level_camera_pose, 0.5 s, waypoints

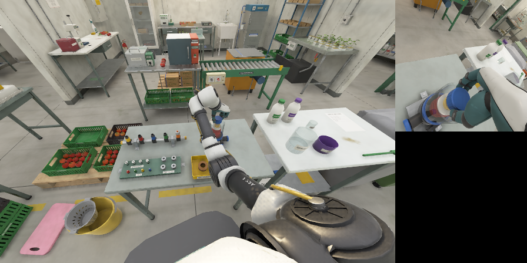R 117 499 578, -1 100 0, 78 1 63, 40, tips 16 20 124, 24 74 126, 6 75 125, -10 42 56, -22 42 51. Base. Head -22 46. Camera 685, 0 72 69, 100 0 0
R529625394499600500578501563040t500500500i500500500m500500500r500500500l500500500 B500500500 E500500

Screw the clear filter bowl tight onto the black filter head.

R530625394500600501600500491025t503528493i498484497m499485496
